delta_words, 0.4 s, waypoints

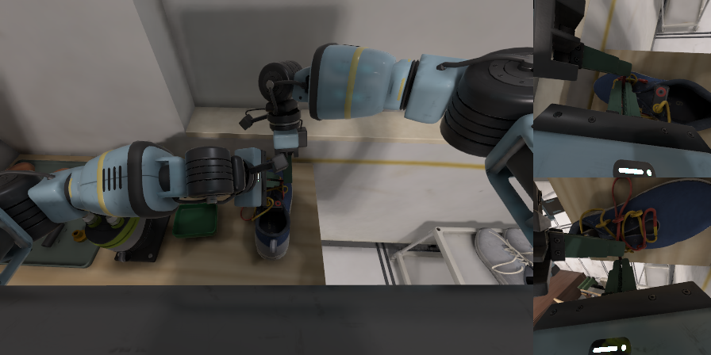R 50 413 303, 10 90 -42, 4 42 91, 3. L 17 420 297, 50 73 46, 1 52 -85, 4. Base. Head 0 54. Camera 1351, 0 81 59, 100 0 0

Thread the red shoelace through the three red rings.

R right 0 open 15 L right 0 close 4 B500500500
